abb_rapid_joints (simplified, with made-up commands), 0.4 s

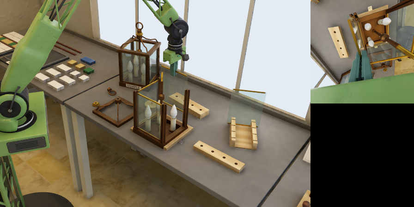R joints -1 31 110 0 39 60, 780 6 279, 0 0 -100, -86 -51 0, 2. Torso joints 678. Base. Camera 258 -1290 1029, 27 80 -54, 95 -31 2
MoveAbsJ [-0.5,30.7,110.0,-0.1,39.3,59.6], v10, fine, tool0;
g_MoveTo 2.2;
Set_torso [677.6];
Set_base [0.0,0.0,0.0];

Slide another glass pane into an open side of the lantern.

MoveAbsJ [-0.5,35.1,112.7,-0.2,32.3,59.7], v200, fine, tool0;
g_MoveTo 0.0;
Set_base [0.0,-0.1,0.0];
